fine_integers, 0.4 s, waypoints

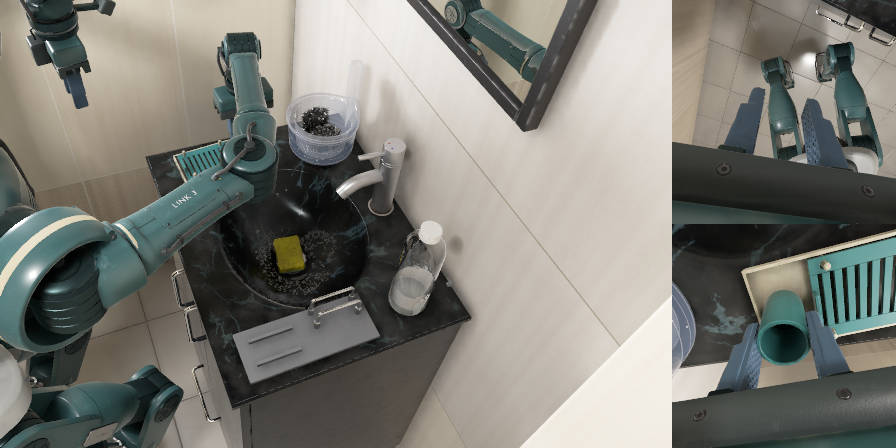R 588 -89 883, 0 -1 -100, -86 52 0, 38. L 330 60 1082, 0 0 -100, -43 -90 0, 34. Base. Camera -149 -677 1758, 57 27 -78, 52 -85 9
58808,-8881,88348,15423,-27323,97,3805,33028,5980,108170,-30615,6858,41,3378,0,0,0

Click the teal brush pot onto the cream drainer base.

58820,-8877,87666,15431,-27318,-47,5405,33016,5978,108150,-30615,6861,41,3378,-2,-4,2
